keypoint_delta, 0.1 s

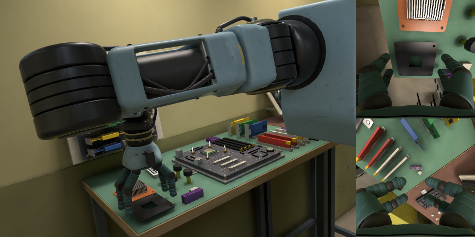R 376 222 1079, 0 100 0, 9 0 100, 30, tips 19 -23 109, 19 24 109, -19 23 109, -19 -23 109. L -106 317 613, 0 100 0, 82 0 57, 100, tips 19 58 131, 19 -58 131, -19 -58 131, -19 58 131. Base. Camera 350, -2 22 98, 99 11 0

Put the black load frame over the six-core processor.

R500500500500500504499500496t500500500i500500500m500500500r500500500 L499513500504499503497499497t500500500i500500500m500500500r500500500 B500500500
